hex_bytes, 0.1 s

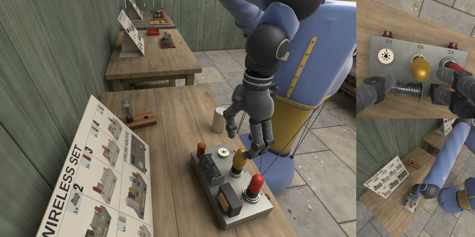R 176 381 369, 1 100 -3, 41 -3 -91, 58, tips 0 -41 176, 15 39 178, -15 39 178. Base. Camera 568, 0 63 78, 100 0 0

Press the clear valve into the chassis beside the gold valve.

7C274A7C47A276873B928800800800800800800800800800800800800
